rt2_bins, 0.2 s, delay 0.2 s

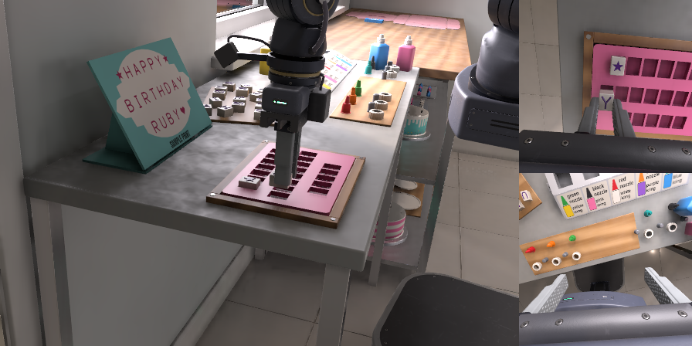R 365 -95 270, 0 0 -100, 0 -100 0, 110. L 284 632 48, 0 0 -100, 18 -98 0, 19. Camera 16 1236 322, 42 -82 -39, -88 -48 6

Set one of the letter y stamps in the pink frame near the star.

0 128 128 128 128 128 128 0 128 128 121 128 128 128 225
